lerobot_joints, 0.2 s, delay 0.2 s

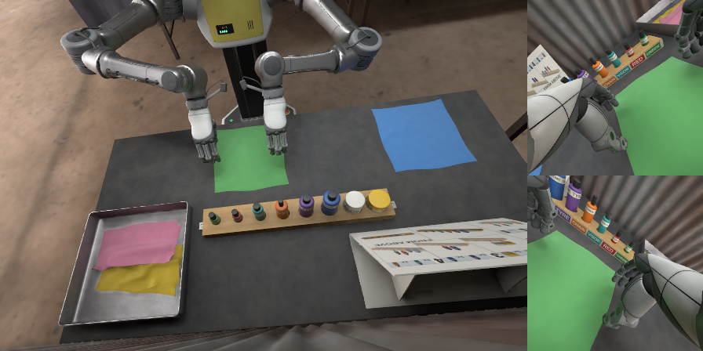R joints 87 53 -77 101 -120 72 -107, 655 -103 72, 1 0 -100, 100 0 1, 65, tips 12 10 134, 25 92 135, 6 92 135, -12 92 132. L joints 64 44 -59 118 41 -93 78, 656 96 72, 2 0 -100, -100 0 -2, 65, tips 12 -10 134, 25 -92 135, 7 -92 135, -12 -92 131. Torso joints 632. Base. Camera 1176 104 759, -50 -7 -86, 8 99 -12
{"right_j1.pos": 86.8, "right_j2.pos": 52.6, "right_j3.pos": -77.1, "right_j4.pos": 100.8, "right_j5.pos": -119.7, "right_j6.pos": 71.8, "right_j7.pos": -106.9, "right_grip.pos": 63, "right_thumb_x.pos": 11.9, "right_thumb_y.pos": 10.1, "right_thumb_z.pos": 134.1, "right_index_x.pos": 24.8, "right_index_y.pos": 91.8, "right_index_z.pos": 135.4, "right_middle_x.pos": 6.4, "right_middle_y.pos": 91.6, "right_middle_z.pos": 135.1, "right_ring_x.pos": -11.6, "right_ring_y.pos": 92.2, "right_ring_z.pos": 131.6, "left_j1.pos": 63.8, "left_j2.pos": 43.8, "left_j3.pos": -58.9, "left_j4.pos": 117.8, "left_j5.pos": 40.9, "left_j6.pos": -92.7, "left_j7.pos": 78.1, "left_grip.pos": 63, "left_thumb_x.pos": 12.0, "left_thumb_y.pos": -10.2, "left_thumb_z.pos": 134.2, "left_index_x.pos": 25.3, "left_index_y.pos": -91.5, "left_index_z.pos": 135.3, "left_middle_x.pos": 6.5, "left_middle_y.pos": -91.6, "left_middle_z.pos": 135.0, "left_ring_x.pos": -11.5, "left_ring_y.pos": -92.4, "left_ring_z.pos": 131.3, "t1.pos": 631.9, "forward.pos": 0.0, "left.pos": 0.0, "turn_left.pos": 0.0}

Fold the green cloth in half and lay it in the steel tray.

{"right_j1.pos": 84.0, "right_j2.pos": 51.0, "right_j3.pos": -78.6, "right_j4.pos": 100.5, "right_j5.pos": -124.0, "right_j6.pos": 70.0, "right_j7.pos": -104.6, "right_grip.pos": 64, "right_thumb_x.pos": 12.1, "right_thumb_y.pos": 9.8, "right_thumb_z.pos": 134.1, "right_index_x.pos": 24.8, "right_index_y.pos": 92.3, "right_index_z.pos": 135.4, "right_middle_x.pos": 6.4, "right_middle_y.pos": 91.5, "right_middle_z.pos": 135.1, "right_ring_x.pos": -11.6, "right_ring_y.pos": 91.6, "right_ring_z.pos": 131.6, "left_j1.pos": 60.4, "left_j2.pos": 43.1, "left_j3.pos": -60.8, "left_j4.pos": 116.4, "left_j5.pos": 36.5, "left_j6.pos": -89.7, "left_j7.pos": 78.0, "left_grip.pos": 63, "left_thumb_x.pos": 12.1, "left_thumb_y.pos": -10.1, "left_thumb_z.pos": 134.2, "left_index_x.pos": 25.2, "left_index_y.pos": -91.7, "left_index_z.pos": 135.3, "left_middle_x.pos": 6.5, "left_middle_y.pos": -91.0, "left_middle_z.pos": 135.1, "left_ring_x.pos": -11.5, "left_ring_y.pos": -92.9, "left_ring_z.pos": 131.3, "t1.pos": 632.0, "forward.pos": -0.1, "left.pos": 0.3, "turn_left.pos": 0.0}
